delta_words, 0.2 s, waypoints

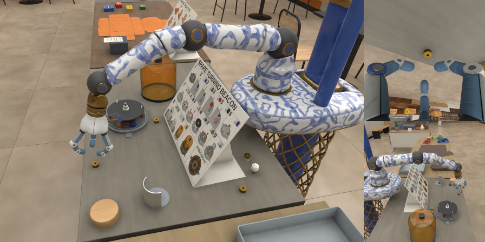R -283 660 687, -21 96 -18, 18 -14 -97, 44, tips 0 -31 133, 26 15 132, -26 15 132. Base. Camera 722, 2 60 80, 100 -4 0

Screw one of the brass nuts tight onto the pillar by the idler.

R left 4 down 24 near 14 tipnear 1 tipleft 1 close 1t500499500i500500500m500500500 B500500500
